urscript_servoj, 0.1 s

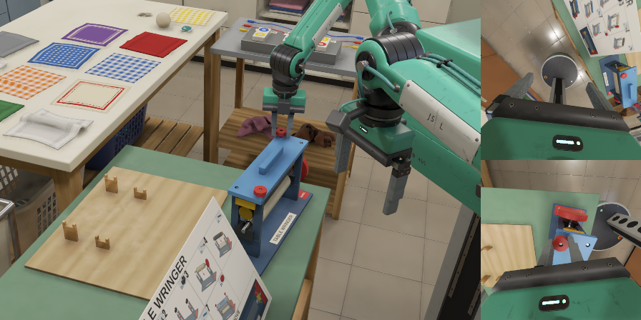R joints 58 124 -94 140 -104 57 143, 188 -511 224, -1 0 -100, -83 55 1, 29. L joints 109 29 -82 118 112 -97 92, 421 57 492, 0 0 -100, 0 -100 0, 110. Torso joints 733. Base. Camera 952 572 999, -42 -72 -55, -87 48 4
servoj([1.0077, 2.1664, -1.6466, 2.4453, -1.8103, 0.9939, 2.4952]) # right
rq_move(188) # right
servoj([1.8947, 0.5013, -1.4327, 2.0583, 1.9634, -1.6900, 1.6011]) # left
rq_move(0) # left
set_torso([0.733])
set_base([0.000, 0.000, 0.0000])

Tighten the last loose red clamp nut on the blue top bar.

servoj([1.0187, 2.1635, -1.6605, 2.4467, -1.8313, 0.9960, 2.6546]) # right
rq_move(153) # right
set_base([0.000, 0.000, -0.0002])
